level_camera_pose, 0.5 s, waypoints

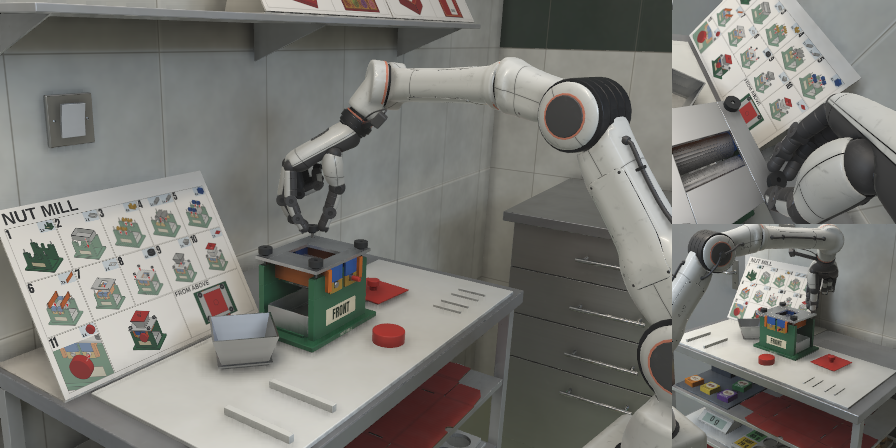R -40 348 1257, 1 100 -4, -100 1 1, 16, tips 21 46 177, 34 82 178, 9 84 178, -15 61 80, -31 59 73. Base. Camera 530, 0 27 96, 100 -2 0
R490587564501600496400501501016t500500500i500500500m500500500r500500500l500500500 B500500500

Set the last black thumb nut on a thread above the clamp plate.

R490587564499600496402500519002t502512497i499495499m500495498r500500499
